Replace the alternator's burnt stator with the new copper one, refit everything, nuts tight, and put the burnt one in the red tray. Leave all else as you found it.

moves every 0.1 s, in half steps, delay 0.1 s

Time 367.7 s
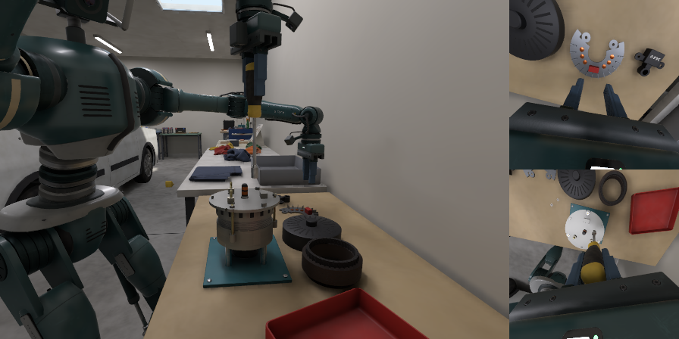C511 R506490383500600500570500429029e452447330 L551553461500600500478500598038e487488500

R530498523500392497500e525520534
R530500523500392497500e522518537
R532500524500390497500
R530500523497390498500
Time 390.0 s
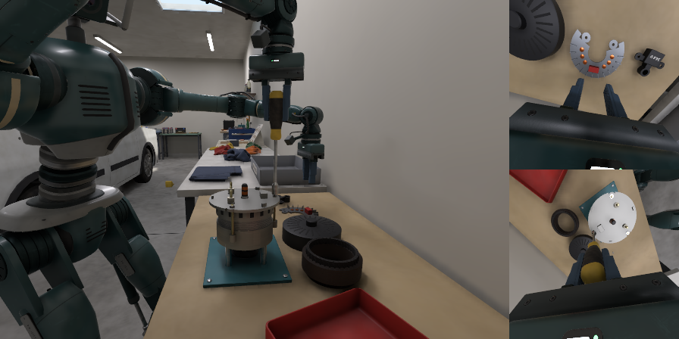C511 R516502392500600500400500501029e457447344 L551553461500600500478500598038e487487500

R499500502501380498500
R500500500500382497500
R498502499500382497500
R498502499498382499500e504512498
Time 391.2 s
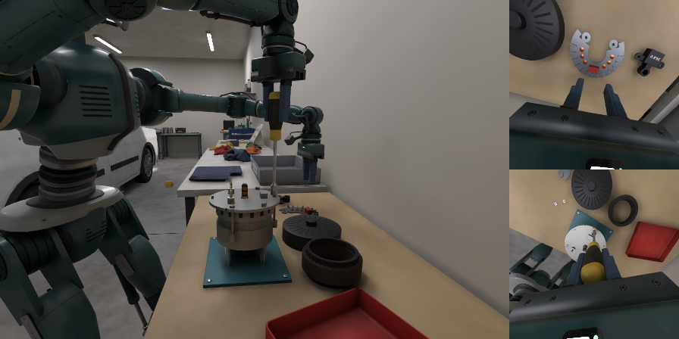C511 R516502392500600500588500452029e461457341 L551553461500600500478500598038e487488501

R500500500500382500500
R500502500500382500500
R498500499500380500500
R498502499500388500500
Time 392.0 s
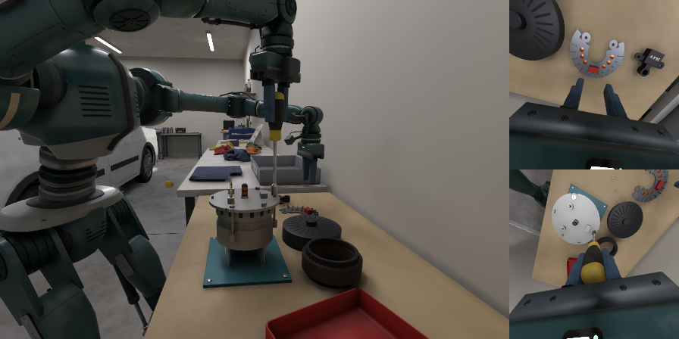C511 R515502392501600500570500572029e462460340 L551553461500600500478500598038e487488500

hold
hold
R502512501499546502500
R500512503499592502500
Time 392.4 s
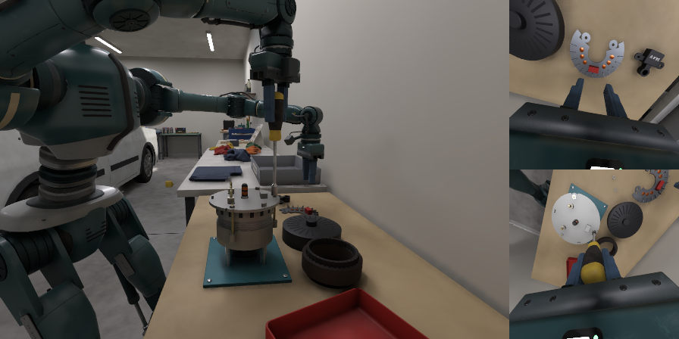C511 R515502392501600500572500570029e462460340 L551553461500600500478500598038e487488500

R500512503500610503500e499490504
R502512501500612503500
R502512501500610503500
R500512500500612503500
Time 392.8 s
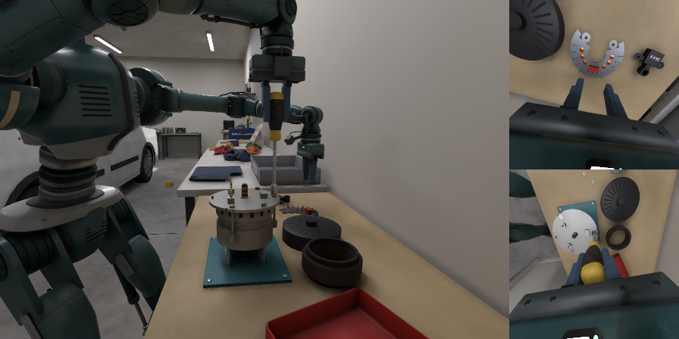C511 R516502393500600500599500488029e461458341 L551553461500600500478500598038e487488500

R500512500499612504500
R500512500499612504500
R500512500499612504500
R498512499499610504500
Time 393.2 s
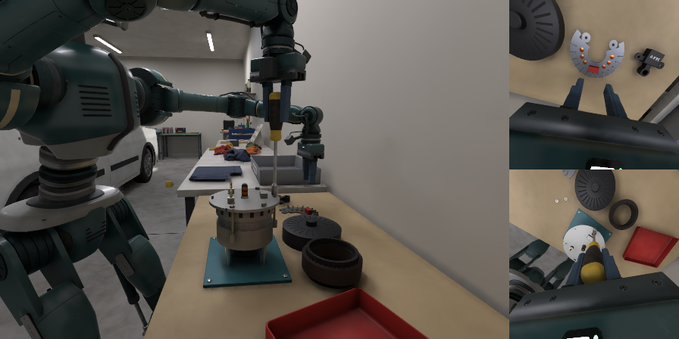C511 R516502393500600500568500426029e460456341 L551553461500600500478500598038e487488500

R498512499499612504500
R498512499499612504500
R498512499499612504500e495486504
R499512502499610504500e494486505
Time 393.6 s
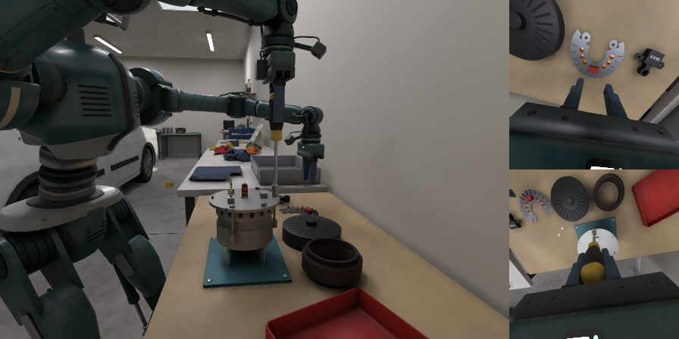C511 R516502393500600501492501400029e459453341 L551553461500600500478500598038e487488500

R499512502499610504500e495488506
R499512502499612504500e495488506
R499514502502612504500e495488504
R499514502502604504500
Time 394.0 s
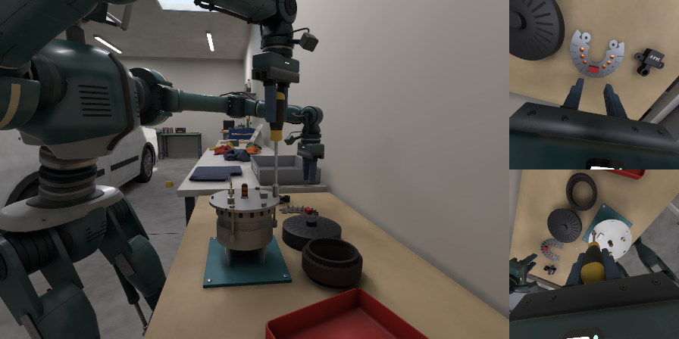C511 R516502392501600500417501444029e458449343 L551553461500600500478500598038e487488500

R500512500500566503500
R502512501500526503500
hold
hold
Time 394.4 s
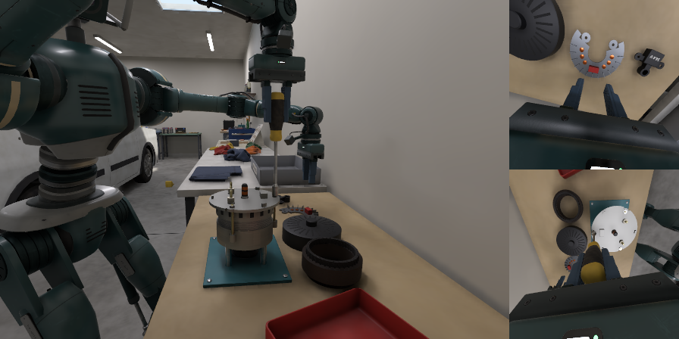C511 R516502392500600500405500470029e457448343 L551553461500600500478500598038e487488500

R499498502
R499482502502498501500
R499474502500478500500
R500472500500454497500
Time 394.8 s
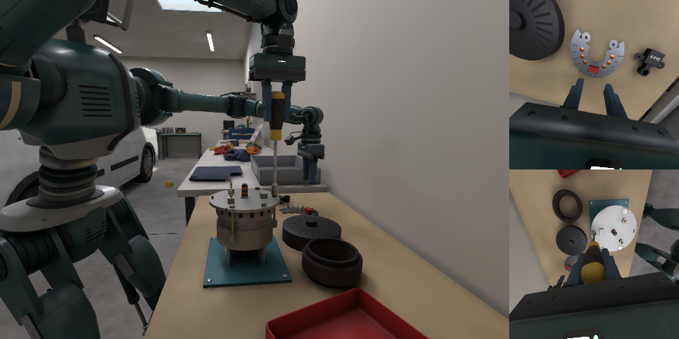C511 R516500392500600501405500468029e457447344 L551553461500600500478500598038e487488500

R500470500500426497500
R500468500500406497500
R498468503500394497500
R494470505500394497500
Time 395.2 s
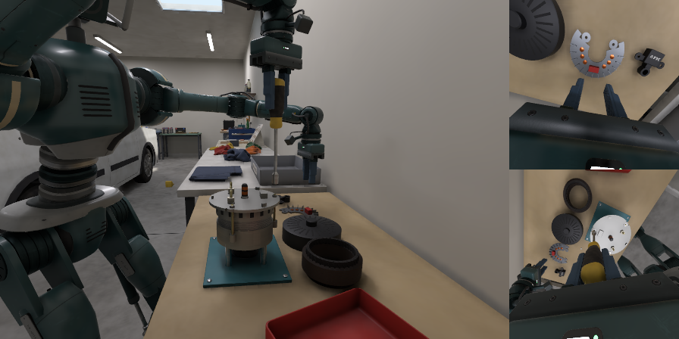C511 R515493393501600501448501415029e457448344 L551553461500600500478500598038e487488500

R486478509498392499500
R478490513498392499500
R471496518501392498500
R468498519501392498500
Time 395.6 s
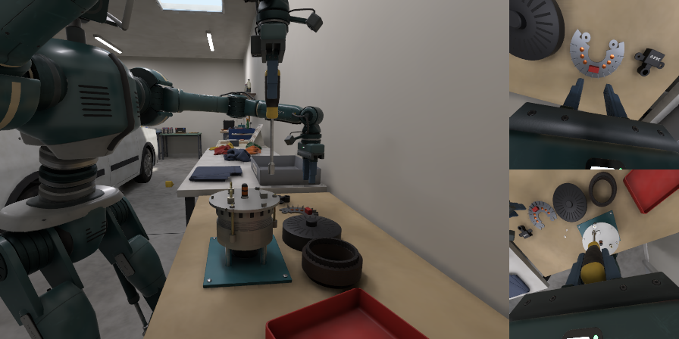C511 R512490395501600500515500401029e457449343 L551553461500600500478500598038e487488500

R467500520498392499500e497502490
R467502520498394499500e499502494
R467500520500392500500e500506493
R467500520500392500500
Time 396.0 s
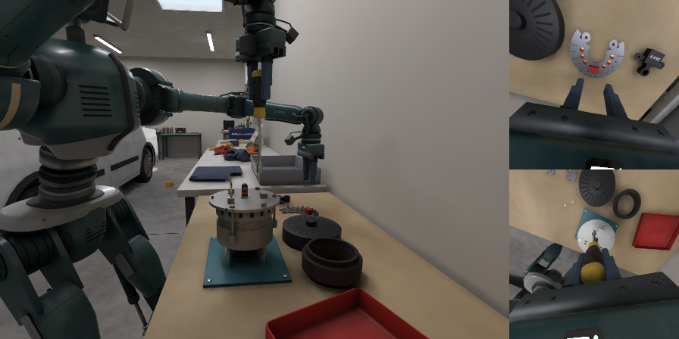C511 R505490399501600500581500442029e458449341 L551553461500600500478500598038e487488500

R467500520501392498500
R467500520501392498500
R468500519498392499500
R470500520498394499500
